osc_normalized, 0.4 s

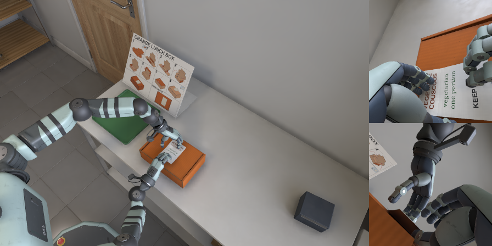R 598 137 102, 77 43 -46, 41 21 89, 20, tips 12 21 104, 18 54 106, 4 54 105, -10 55 102. L 644 186 98, -17 -11 -98, -92 38 12, 59, tips 13 -3 105, 18 -76 105, 3 -75 105, -11 -78 102. Base. Camera 449 -401 1166, 24 52 -82, 91 -41 0

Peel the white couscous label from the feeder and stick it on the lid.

[-0.106, -0.058, 0.053, 0.000, 0.000, 0.000, 0.54, 0.002, 0.027, 0.000, 0.000, 0.000, 0.000, 0.000, 0.000, 0.000, 0.000, 0.000, 0.000, 0.000, 0.000, 0.000, 0.000, 0.000, 0.000, -0.64, 0.000, 0.000, 0.000, 0.000, 0.000, 0.000, -0.003, -0.006, -0.002, 0.003, 0.013, 0.002, 0.000, 0.000, 0.000]
